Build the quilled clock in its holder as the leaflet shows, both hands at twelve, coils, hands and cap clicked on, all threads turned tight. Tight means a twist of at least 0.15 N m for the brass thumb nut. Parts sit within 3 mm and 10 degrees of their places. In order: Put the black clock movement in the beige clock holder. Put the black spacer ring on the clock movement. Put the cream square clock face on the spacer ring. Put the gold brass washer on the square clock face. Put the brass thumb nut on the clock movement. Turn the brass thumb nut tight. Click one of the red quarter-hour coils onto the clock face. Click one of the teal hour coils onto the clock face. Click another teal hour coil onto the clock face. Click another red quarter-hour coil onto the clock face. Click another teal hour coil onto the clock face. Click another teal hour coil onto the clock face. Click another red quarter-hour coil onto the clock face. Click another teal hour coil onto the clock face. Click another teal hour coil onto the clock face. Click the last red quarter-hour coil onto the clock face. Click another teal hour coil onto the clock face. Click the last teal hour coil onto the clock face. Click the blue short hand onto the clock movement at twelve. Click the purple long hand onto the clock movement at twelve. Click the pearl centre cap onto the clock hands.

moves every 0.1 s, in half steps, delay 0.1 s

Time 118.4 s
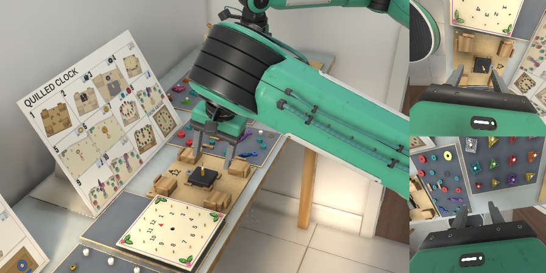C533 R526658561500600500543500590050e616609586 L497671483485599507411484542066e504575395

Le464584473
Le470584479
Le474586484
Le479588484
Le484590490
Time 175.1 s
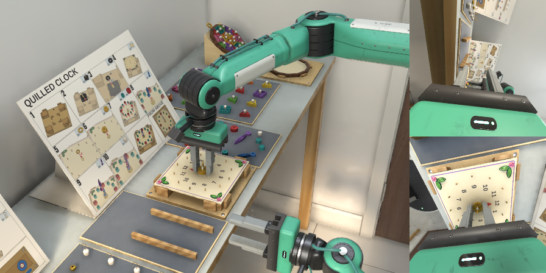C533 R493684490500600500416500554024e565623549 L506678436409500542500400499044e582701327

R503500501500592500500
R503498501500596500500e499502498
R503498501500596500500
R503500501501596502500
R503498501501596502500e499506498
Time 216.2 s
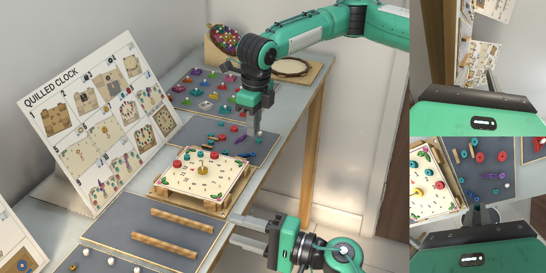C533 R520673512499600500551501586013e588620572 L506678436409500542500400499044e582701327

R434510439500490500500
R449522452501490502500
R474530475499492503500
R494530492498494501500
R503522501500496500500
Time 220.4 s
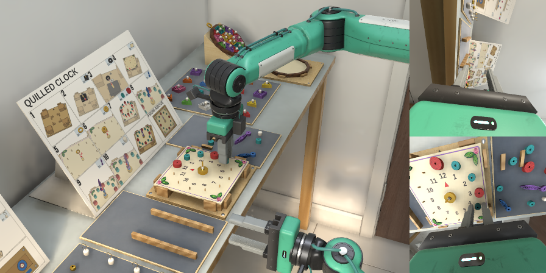C533 R506679499500600500542501591019e576624562 L506678436409500542500400499044e582701327

R534450541500500500503
R553466567
R567484585e581492565
R572498591e589492563
R570508588500500500500
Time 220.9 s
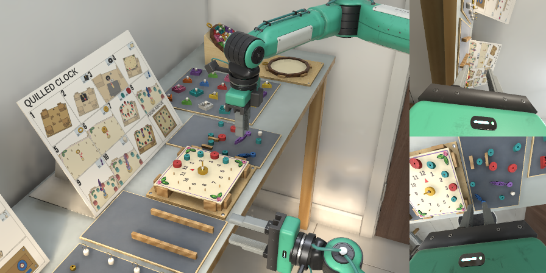C533 R521672518499600499542501591022e595620577 L506678436409500542500400499044e582701327

R554532569
R537550547
R517548521
R504534504
R502520499
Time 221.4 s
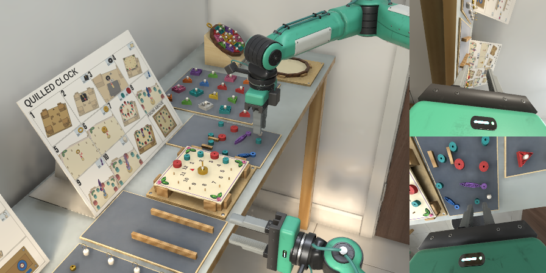C533 R529683530499600499542501591022e607625583 L506678436409500542500400499044e582701327

R501512497
R502506499
R502502499
hold
hold
hold
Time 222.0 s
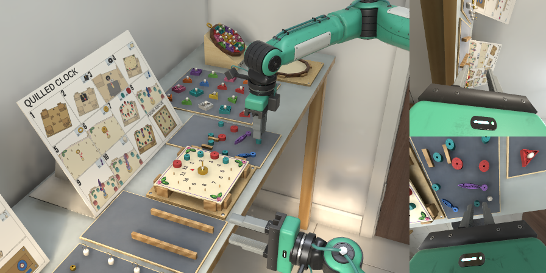C533 R529685530499600500542501591022e607626583 L506678436409500542500400499044e582701327

R499510498
R499522498
R501522497
R501514497
R502508499
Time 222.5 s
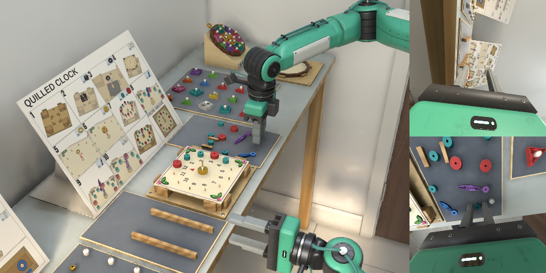C533 R529690529499600500542501591022e606628582 L506678436409500542500400499044e582701327

hold
hold
R500498500500500500478
hold
R501498497
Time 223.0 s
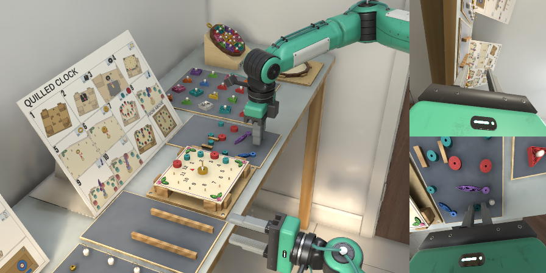C533 R529690530499600499542501591014e606628582 L506678436409500542500400499044e582701327

hold
hold
hold
R502478499
R501458497e499478503
R498442492e494470501
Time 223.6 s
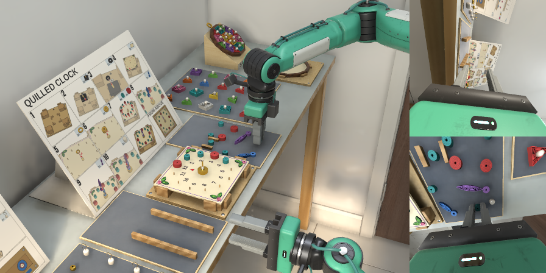C533 R529687529499600499542501591014e606626582 L506678436409500542500400499044e582701327

R493436481e481474494
R477442453e457480481
R464454428e431480465
R456474412e422488456
R454490407e421500448
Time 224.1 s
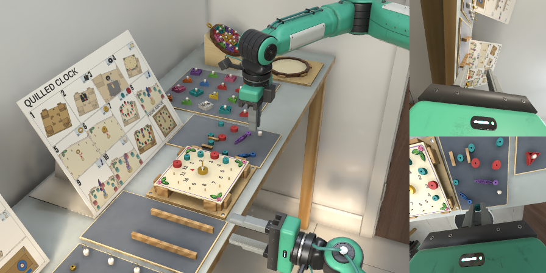C533 R522673517499600500542501591014e593620576 L506678436409500542500400499044e582701327

R453498405e422506443
R455502409e428504440
R461514421e438510443
R471524441e455512455
R487528469
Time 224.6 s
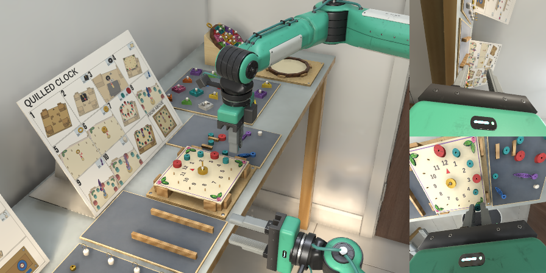C533 R510675493500600500542500591014e574622560 L506678436409500542500400499044e582701327

R497526490
R503520501
R503514501
R503506501
R503502501
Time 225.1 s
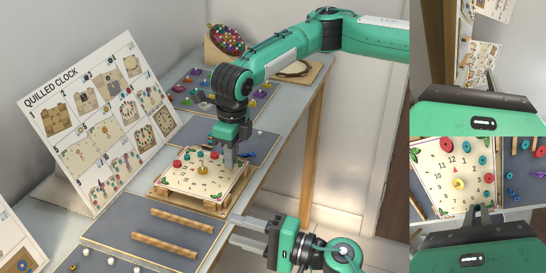C533 R509681491499600499542501591014e574625559 L506678436409500542500400499044e582701327

hold
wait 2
R503500501
R503504501
R503508501
R501508502
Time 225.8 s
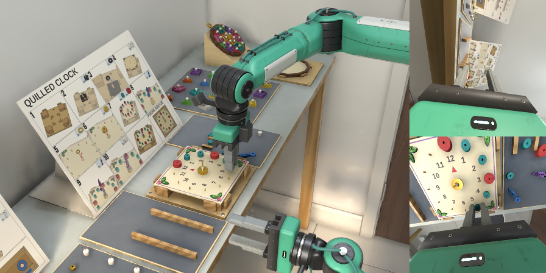C533 R509682491500600499542501591014e574625559 L506678436409500542500400499044e582701327

hold
R502500499
hold
hold
R503508501
R503518501
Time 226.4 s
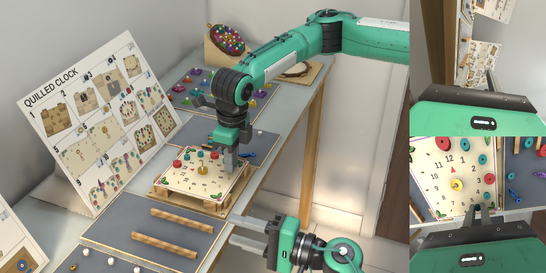C533 R509683491499600499542501591014e574626559 L506678436409500542500400499044e582701327

R503518501
hold
R503508501
R503496501499500498500
R503492501
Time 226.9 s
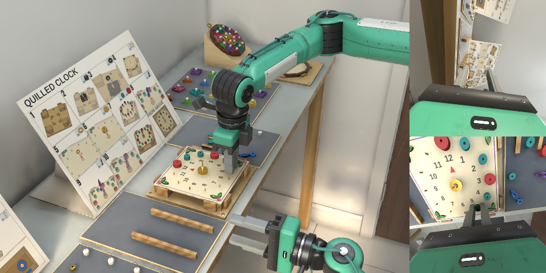C533 R509684491499600499542501591013e574627559 L506678436409500542500400499044e582701327

R502490499
hold
hold
hold
R503502501
R503504501
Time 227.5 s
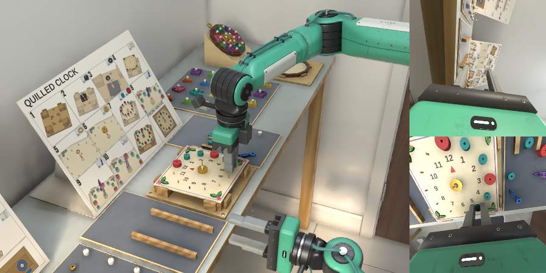C533 R509683491500600499542501591013e574626559 L506678436409500542500400499044e582701327

hold
R502500499500500500510
R502498499500500500506
hold
R503498501
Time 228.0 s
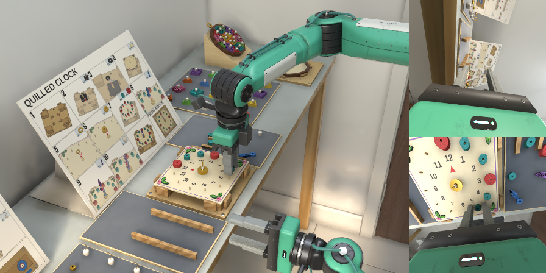C533 R509684491500600499542501591019e574627559 L506678436409500542500400499044e582701327

R503496501
R502478499
R502458504
R504448527e513468518
R508448556500500500509
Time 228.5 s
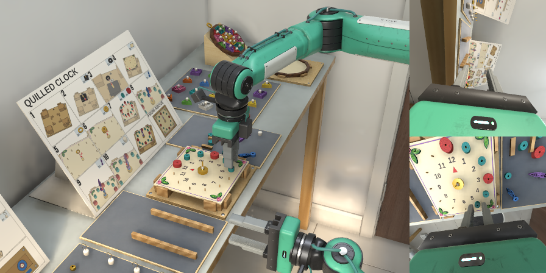C533 R509677493500600499542501591019e575622561 L506678436409500542500400499044e582701327

R511466589
R513486612
R512496623
R512498623e563498547
R512500619e557496539
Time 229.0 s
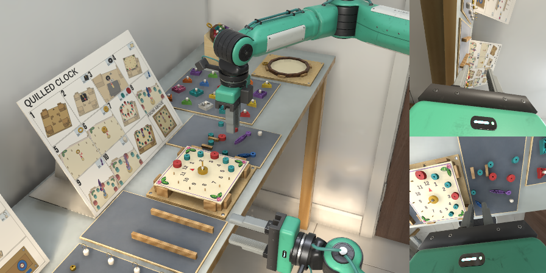C533 R512672523500600499542501591028e591620574 L506678436409500542500400499044e582701327

R512506615e552498532
R510530593
R506550562
R503550532
R501534506
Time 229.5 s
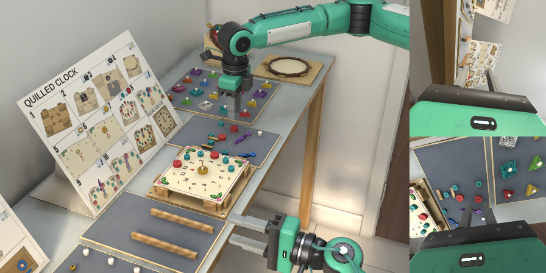C533 R513681545500600499542501591028e601623580 L506678436409500542500400499044e582700327

R502520499
R503512496
hold
R502502499
hold
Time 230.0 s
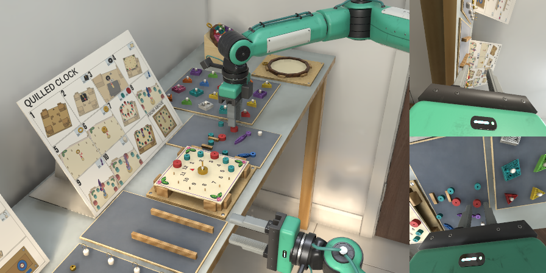C533 R514685545500600499542501591028e601625580 L506678436409500542500400499044e582700327

hold
hold
R499510498
R498522496
R499522498
R499514498
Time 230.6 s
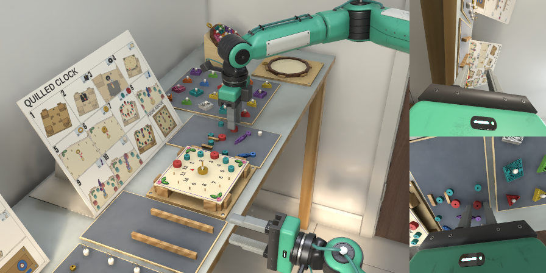C533 R513689545500600499542501591028e600627579 L506678436409500542500400499044e582700327

R501506497
R504502498
hold
R502498499500500500472
hold
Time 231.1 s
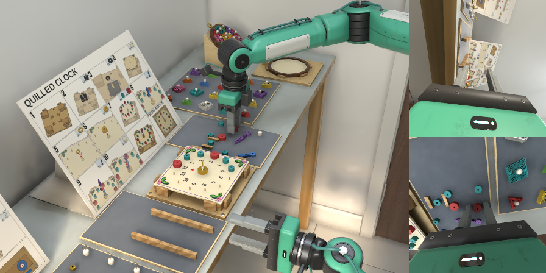C533 R513690545500600499542501591027e600628579 L506678436409500542500400499044e582700327

hold
hold
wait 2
R502478499
R501458497e499478503
R500438487e496468502
